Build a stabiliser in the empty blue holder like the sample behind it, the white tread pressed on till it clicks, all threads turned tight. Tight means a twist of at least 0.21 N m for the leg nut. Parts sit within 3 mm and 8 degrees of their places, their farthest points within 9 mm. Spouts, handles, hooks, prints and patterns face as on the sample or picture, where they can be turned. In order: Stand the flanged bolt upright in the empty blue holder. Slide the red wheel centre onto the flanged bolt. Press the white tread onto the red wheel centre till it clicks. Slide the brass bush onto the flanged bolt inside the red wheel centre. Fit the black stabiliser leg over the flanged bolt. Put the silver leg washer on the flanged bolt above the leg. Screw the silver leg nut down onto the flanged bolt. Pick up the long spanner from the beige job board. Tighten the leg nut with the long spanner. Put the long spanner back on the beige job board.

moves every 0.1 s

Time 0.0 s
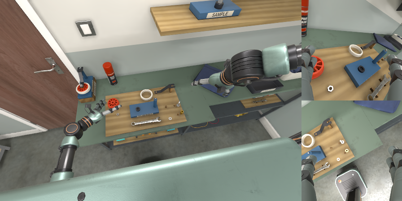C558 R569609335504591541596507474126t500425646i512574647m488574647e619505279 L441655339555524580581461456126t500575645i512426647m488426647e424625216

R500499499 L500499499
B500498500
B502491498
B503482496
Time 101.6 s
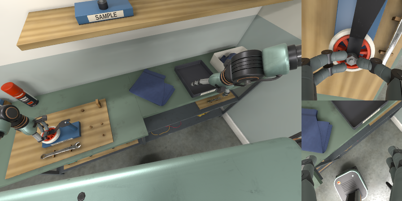C558 R569609335504591541596507474126t500425646i512574647m488574647e619505279 L358663297500600500550500413015t500516630i512485631m488484631e381598221

L500499499500442500500
L501499500500442500500
L501499500500442500500
L500499500500441500500
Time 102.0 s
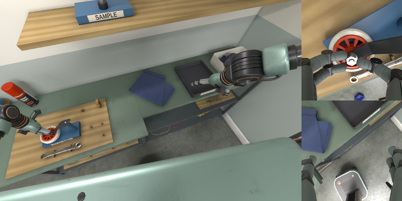C558 R569609335504591541596507474126t500425646i512574647m488574647e619505280 L358663297500600500600500492015t500516630i512485631m488484631e381598221

L500500499500442500500
L501500499501442500500
L501500499501443500500
L500499499500452500500
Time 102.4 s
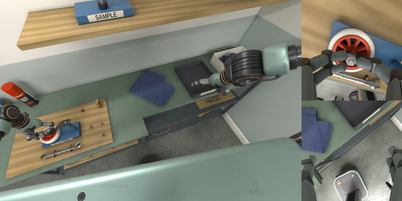C558 R569609335504591541596507474126t500425646i512574647m488574647e619505280 L358663297500600500573500568015t500516630i512485631m488484631e381598221

L500499499500462500500
L500500499500478500500
hold
hold
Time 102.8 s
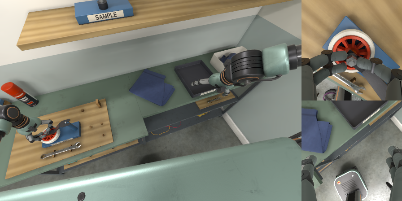C558 R569609335504591541596507474126t500425646i512574647m488574647e619505279 L358663297500600500552500585015t500516630i512485631m488484631e382599221

hold
Lt500495500i500505500m500505500
L501499499500501500500
L500499499500502500500t500500499i500505500m500505500
L500499499500502500500t500502499m500500499
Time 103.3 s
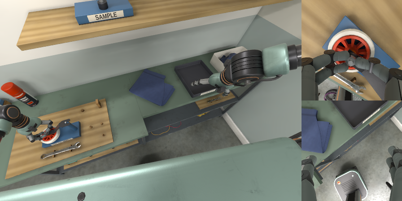C558 R569609335504591541596507474126t500425646i512574647m488574647e619505279 L358663297500600500553500585009t500514630i512488631m488487631e382599221

L500499499500502500500t500498498i500501499m500502498
L500499499500504500500t500494497i500502498m500503498
L501499499500515500500t500492496i500503497m500505497
L501499499500529500500m500505498
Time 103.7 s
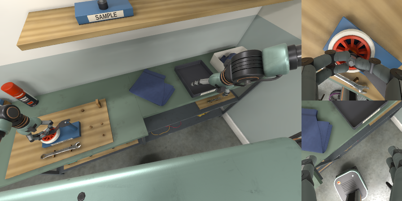C558 R569609335504591541596507474126t500425646i512574647m488574647e619505279 L358663297500600500563500578008t500513629i512489630m488488630e382599221

L501499499500543500500t500494497i500504498
L500499498500553500500
L500499498500558500500
L500499499500559500500m500506497
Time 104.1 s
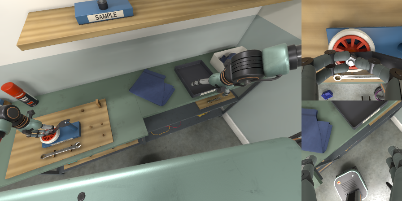C558 R569609335504591541596507474126t500425646i512574647m488574647e619505279 L358663297500600500599500517008t500513629i512489630m488488631e382599221

L500499499500558500500
L500499499500558500500
L500499499500559500500
L500499499500558500500
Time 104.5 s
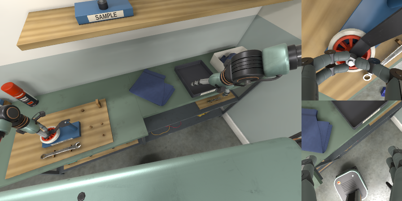C558 R569609335504591541596507474126t500425646i512574647m488574647e619505279 L358663297500600500584500445008t500513629i512489630m488488631e382599221

L500499499500559500500
L500499499500558500500
L500499499500558500500
L500499499500559500500
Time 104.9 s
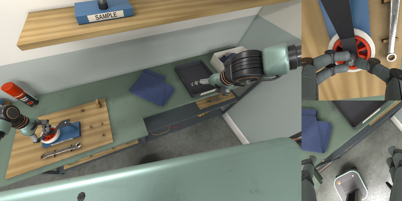C558 R569609335504591541596507474126t500425646i512574647m488574647e619505279 L358663297500600500513500401008t500513629i512489630m488488631e381598221

L500499499500558501500
L500499499500557501500
L500499499500558500500
L500499499500559500500
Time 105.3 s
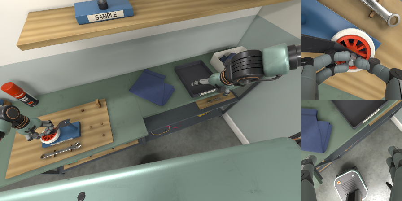C558 R569609335504591541596507474126t500425646i512574647m488574647e619505280 L358663297500600500426500432008t500513629i512489630m488488631e381598221

L500499500500559500500
L500499500500558501500
L501499500500558501500
L501499499500558501500
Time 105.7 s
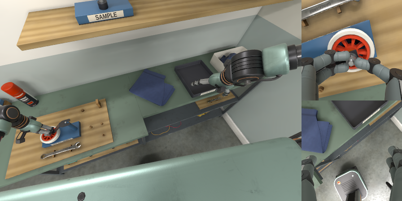C558 R569609335504591541596507474126t500425646i512574647m488574647e619505280 L357663297500600500400500502008t500513629i512489630m488488631e382598221

L501499499500559500500
L501499499500556500500
L501499499500548500500
L501499499500537501500
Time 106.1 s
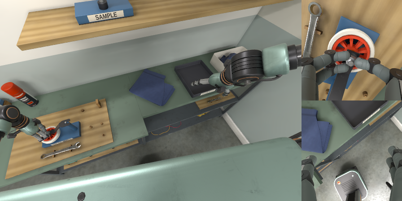C558 R569609335504591541596507474126t500425646i512574647m488574647e619505279 L358663297500600500435500576008t500513629i512489630m488488631e382598221

L500499499500521501500
hold
hold
hold
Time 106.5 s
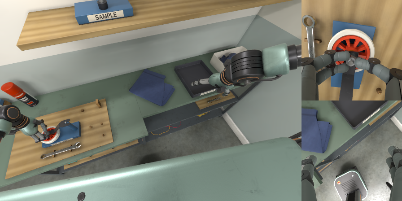C558 R569609335504591541596507474126t500425646i512574647m488574647e619505279 L357663297499600500457500590008t500513629i512489630m488488631e382599221

L501499499500499500500t500497499i500502499m500503499
Lt500501500i500501500m500501500
L501499499500498500500t500502500i500498500m500498500
L500499499500496500500t500503500i500497500m500497500
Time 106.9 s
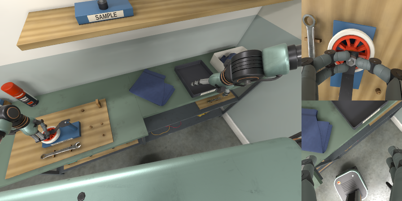C558 R569609335504591541596507474126t500425646i512574647m488574647e619505279 L358663297500600500454500589010t500515629i512489630m488487631e382599221

L500499499500485500500i500496500m500497500
L500499499500471500500
L501498499501457500500i500498500
L501498499501446500500
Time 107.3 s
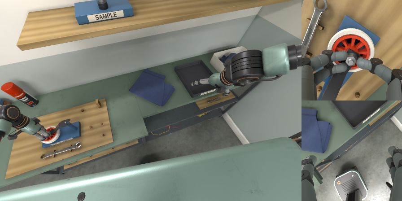C558 R569609335504591541596507474126t500425646i512574647m488574647e619505279 L358663297499600500417499556015t500517629i512485631m488485631e382599221

L500498498500441499500i500499500
L500498499500442499500
L500499499500442500500
L500499499500441500500
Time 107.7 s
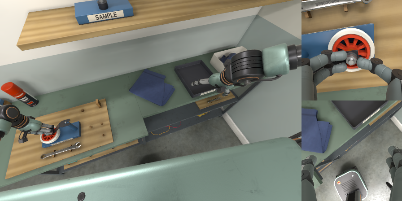C558 R569609335504591541596507474126t500425646i512574647m488574647e619505279 L358663297500600500401500485015t500517629i512485631m488485631e381598221

L501499498500441500500
L501498498500442500500
L501498499500441500500
L500499499501442500500
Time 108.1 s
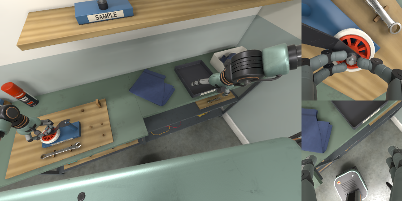C558 R569609335504591541596507474126t500425646i512574647m488574647e619505280 L358663297500600500447500415015t500517629i512485631m488485631e381598221

L500499499501441500500
L501499499500442500500
L501499499500442500500
L501499499500442500500
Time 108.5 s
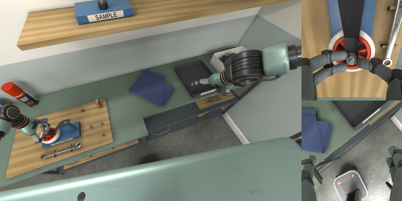C558 R569609335504591541596507474126t500425646i512574647m488574647e619505280 L358663297500600500530500405015t500517629i512485631m488485631e381598221

L501499499501441500500
L501499500501441500500
L500499499500441499500
L500499499500442499500
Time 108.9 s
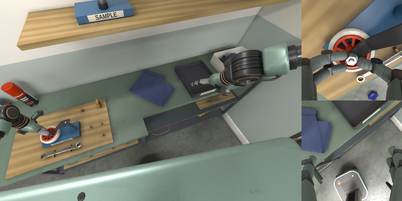C558 R569609335504591541596507474126t500425646i512574647m488574647e619505280 L358663297500600500596500472015t500517629i512485631m488485631e381598221

L500500499500441500500
L501500500500442500500
L501499500500442500500
L500499499500443500500
